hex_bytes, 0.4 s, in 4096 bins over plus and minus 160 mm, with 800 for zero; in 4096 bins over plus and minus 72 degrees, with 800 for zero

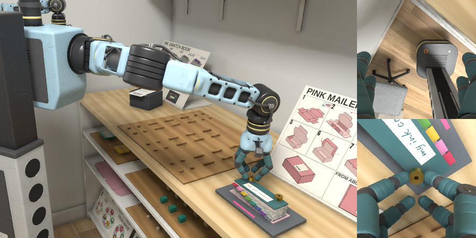R 221 472 822, 0 100 8, -99 -1 12, 15, tips 18 -16 131, 19 16 131, -19 10 128, -19 -10 128. L -500 301 1466, 0 100 0, 92 0 -39, 112, tips 19 66 131, 19 -66 131, -19 -66 131, -19 66 131. Base. Camera 538, 1 36 93, 100 -4 0

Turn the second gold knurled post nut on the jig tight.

8307728008507FBC11FFF8008187F88007F27FB8007F07FF800800800800800800800800800000800800800800800800800800800800800800800800800
